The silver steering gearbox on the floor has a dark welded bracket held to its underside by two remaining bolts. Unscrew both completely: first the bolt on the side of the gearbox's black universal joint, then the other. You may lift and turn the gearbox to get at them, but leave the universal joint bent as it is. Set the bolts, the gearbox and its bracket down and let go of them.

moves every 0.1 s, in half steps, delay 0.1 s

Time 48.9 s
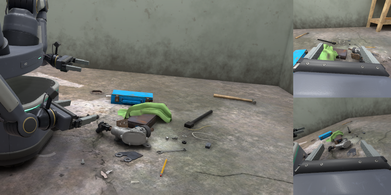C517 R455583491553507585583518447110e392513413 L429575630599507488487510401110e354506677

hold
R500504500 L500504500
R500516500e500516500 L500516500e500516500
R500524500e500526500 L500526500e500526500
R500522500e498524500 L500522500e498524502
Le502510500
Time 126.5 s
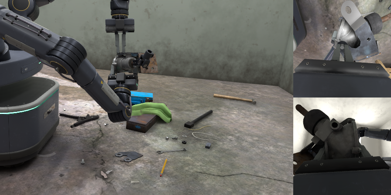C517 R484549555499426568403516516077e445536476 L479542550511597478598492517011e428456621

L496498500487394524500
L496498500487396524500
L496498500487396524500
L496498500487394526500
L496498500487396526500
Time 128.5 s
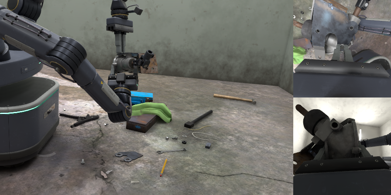C517 R484548555499426567402515516077e445537476 L479542550511597478448487416011e415439591

L500498500
hold
hold
L498498500500500498500
L498498500500500498510
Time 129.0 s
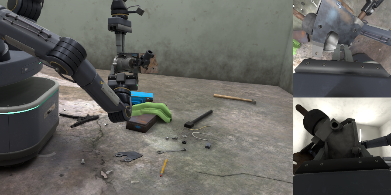C517 R484548555499426567403515516077e445537476 L479542550511597478457485411011e413438587

hold
hold
hold
hold
hold
L500498500502524494500e502502494
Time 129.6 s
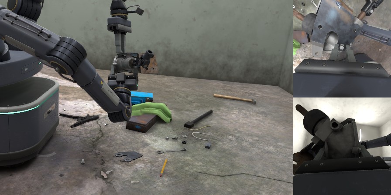C517 R484549555499426567402515516077e445536476 L479542550512597478457485411021e413438587

L500498500508564486500
L498498500513594478500
L498498500513604476500
L498498500511606476500
L500498500511606476500
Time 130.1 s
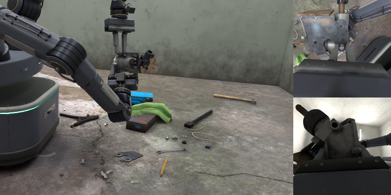C517 R484548555499426567403515516077e445536476 L479542550512597478408502460021e414439590

L500498500513604476500
L498496500513602476500
L498496500513604476500
L498498500511602478500
L500500500513604476500
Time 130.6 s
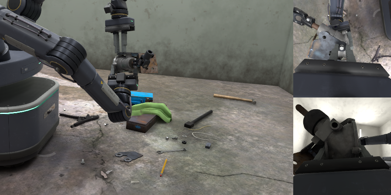C517 R484548555499426567403515516077e445536476 L479542550512597478419522555021e417441598

L500498500513602476500
L498498500513606476500
L498498500511602476500
L498498500513604476500
L498498500513604476500e517522530
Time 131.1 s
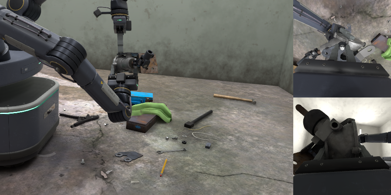C517 R484548555499426567403515516077e445536476 L479542550512597478505522597021e420444606

L500498500513604476500
L500498502513604476500
L498498500513604476500
L498498500513604476500
L498498500513604476500
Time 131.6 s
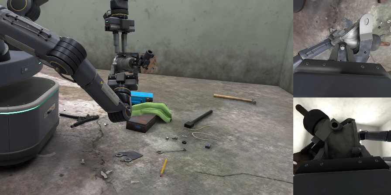C517 R484548555499426567403515516077e445536476 L479542550511597478587501550021e423449613

L500498500513604476500
L500498500513604476500
L500498500513604476500e517528524
L498498500513602476500
L498500500511602476500
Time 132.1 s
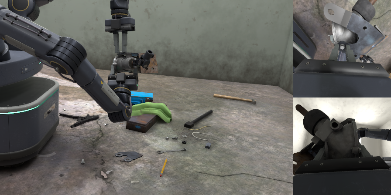C517 R484548555499426567403515516077e445536476 L479542550511597479587480456021e427455620

L498498498508580482500
L498498500504540490500
L500498500502512496500
L500498500
hold
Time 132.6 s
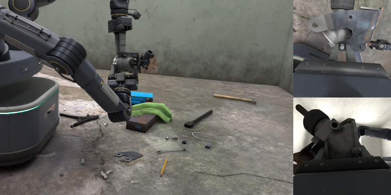C517 R484549555499426567403515516077e445536476 L479542550512597479555476420021e429458623

L498498500500498500479
hold
hold
hold
hold
